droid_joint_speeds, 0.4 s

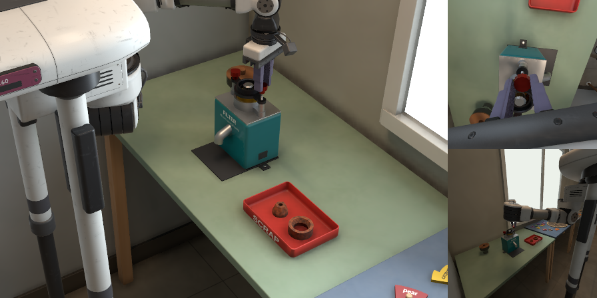R joints -69 98 84 111 80 92 -152, 688 99 243, 0 0 -100, -95 -32 0, 24. Torso joints 671. Base. Camera -245 -1120 1212, 44 66 -61, 83 -55 2

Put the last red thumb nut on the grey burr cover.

[0.00, -0.02, 0.03, 0.01, 0.03, -0.02, 0.00, 1.00, 0.000, 0.000, 0.000, 0.000]
